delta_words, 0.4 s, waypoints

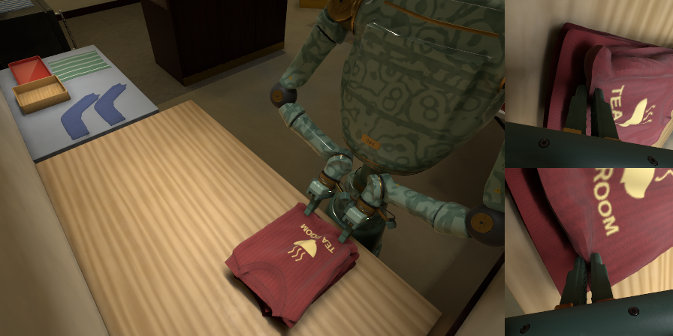R 201 858 596, -39 86 -33, -68 -51 -52, 7. L 299 857 491, -38 87 -31, -69 -49 -54, 7. Base. Camera 949, 0 73 68, 100 0 0

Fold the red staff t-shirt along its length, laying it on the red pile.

R right 6 down 7 away 7 tipleft 1 close 1 L right 8 down 5 away 4 tipnear 1 tipleft 1 close 1 B500500500
